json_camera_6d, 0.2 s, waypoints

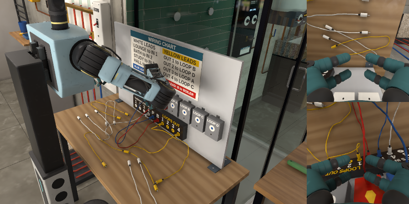R -6 34 1346, 2 87 50, -43 -44 79, 25, tips 19 -20 109, 19 20 109, -19 20 109, -19 -21 109. L -341 -103 1580, 2 86 50, -63 -38 68, 24, tips 19 20 109, 19 -20 109, -19 -20 109, -19 20 109. Base. Camera 884, 1 -87 -49
{"right": {"position": [-0.006, 0.034, 1.346], "rotation": [-0.902, 0.230, -0.366, -0.432, -0.441, 0.787], "gripper": 0.025, "thumb": [0.019, -0.020, 0.109], "index": [0.019, 0.020, 0.109], "middle": [-0.019, 0.020, 0.109], "ring": [-0.019, -0.021, 0.109]}, "left": {"position": [-0.341, -0.103, 1.580], "rotation": [-0.779, 0.328, -0.535, -0.627, -0.381, 0.680], "gripper": 0.024, "thumb": [0.019, 0.020, 0.109], "index": [0.019, -0.020, 0.109], "middle": [-0.019, -0.020, 0.109], "ring": [-0.019, 0.020, 0.109]}, "base": [0.000, 0.000, 0.000]}

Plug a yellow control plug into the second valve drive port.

{"right": {"position": [-0.012, 0.055, 1.319], "rotation": [-0.998, 0.052, -0.038, -0.058, -0.487, 0.872], "gripper": 0.025, "thumb": [0.019, -0.021, 0.109], "index": [0.019, 0.021, 0.109], "middle": [-0.019, 0.021, 0.109], "ring": [-0.019, -0.021, 0.109]}, "left": {"position": [-0.341, -0.103, 1.580], "rotation": [-0.779, 0.328, -0.535, -0.627, -0.381, 0.680], "gripper": 0.024, "thumb": [0.019, 0.021, 0.109], "index": [0.019, -0.021, 0.109], "middle": [-0.019, -0.021, 0.109], "ring": [-0.019, 0.020, 0.109]}, "base": [0.000, 0.000, 0.000]}
